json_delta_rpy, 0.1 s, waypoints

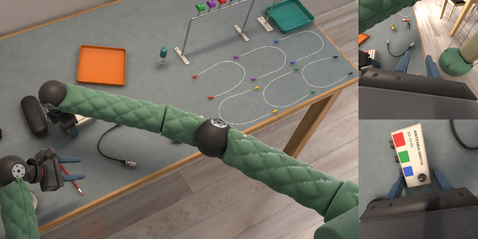R 963 211 818, 0 -24 -97, -100 -3 0, 74. L 733 307 966, -18 -87 -46, -93 31 -22, 40. Camera 75 701 2396, 37 -43 -82, -58 -80 16

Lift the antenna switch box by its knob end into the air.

{"right": {"position": {"x": -0.3, "y": 0.0, "z": 0.7}, "rotation": {"roll": 0.1, "pitch": 0.0, "yaw": 0.0}, "grip": 0.14}, "left": {"position": {"x": 0.6, "y": -0.2, "z": -0.7}}}
